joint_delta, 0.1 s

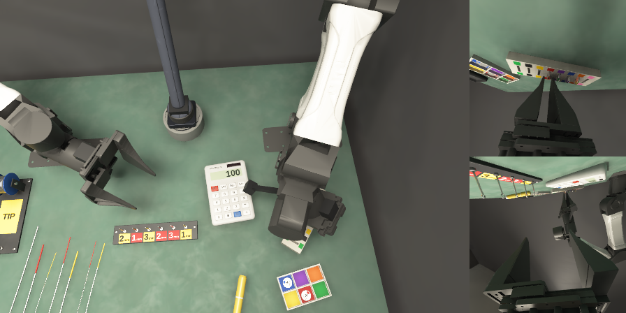R joints 51 -61 173 -11 78 -6, 206 -72 112, 45 88 -18, -89 44 -6, 75. L joints 22 -16 139 49 120 74, 273 269 36, 31 42 -85, -81 58 0, 13. Camera 393 120 701, -38 1 -92, 6 100 -2

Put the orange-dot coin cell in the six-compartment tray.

L500504505491500500500
